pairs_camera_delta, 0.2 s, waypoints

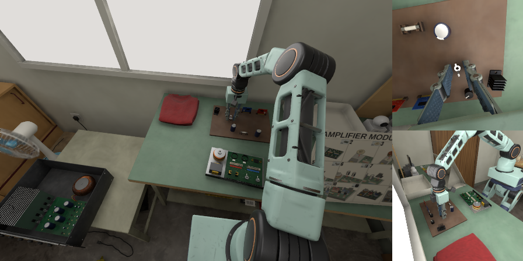R 194 -76 916, 0 62 78, -100 -4 3, 27. Base. Camera 697, 0 -63 -78

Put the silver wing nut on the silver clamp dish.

position x=+0 y=+0 z=+0 grip=-25 | base forward=+0 left=+0 turn_left=+0.0
